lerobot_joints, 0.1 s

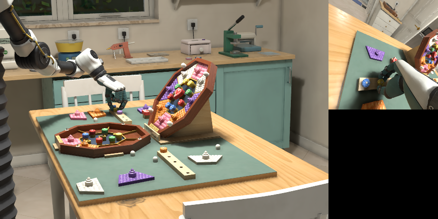R joints 33 0 45 -38 -74 89, 547 -337 825, 0 0 -100, 18 -98 0, 16, tips 14 29 125, 24 59 126, 6 60 126, -10 41 66, -21 39 59. Torso joints 446. Base. Camera -1384 -1283 1331, 91 35 -24, 35 -94 -2
{"j1.pos": 33.0, "j2.pos": 0.5, "j3.pos": 45.0, "j4.pos": -37.9, "j5.pos": -74.1, "j6.pos": 88.9, "grip.pos": 17, "thumb_x.pos": 14.4, "thumb_y.pos": 28.7, "thumb_z.pos": 125.1, "index_x.pos": 24.3, "index_y.pos": 59.4, "index_z.pos": 125.9, "middle_x.pos": 5.9, "middle_y.pos": 60.1, "middle_z.pos": 125.6, "ring_x.pos": -9.9, "ring_y.pos": 40.7, "ring_z.pos": 65.6, "little_x.pos": -21.3, "little_y.pos": 39.1, "little_z.pos": 59.5, "t1.pos": 445.9, "forward.pos": 0.0, "left.pos": 0.0, "turn_left.pos": 0.0}

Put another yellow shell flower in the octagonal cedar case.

{"j1.pos": 33.0, "j2.pos": 0.5, "j3.pos": 45.0, "j4.pos": -37.8, "j5.pos": -74.0, "j6.pos": 88.9, "grip.pos": 1, "thumb_x.pos": 15.4, "thumb_y.pos": 38.3, "thumb_z.pos": 123.1, "index_x.pos": 23.3, "index_y.pos": 53.9, "index_z.pos": 124.9, "middle_x.pos": 5.9, "middle_y.pos": 59.7, "middle_z.pos": 124.6, "ring_x.pos": -9.9, "ring_y.pos": 40.8, "ring_z.pos": 64.8, "little_x.pos": -20.9, "little_y.pos": 39.2, "little_z.pos": 59.3, "t1.pos": 445.9, "forward.pos": 0.0, "left.pos": 0.0, "turn_left.pos": 0.0}
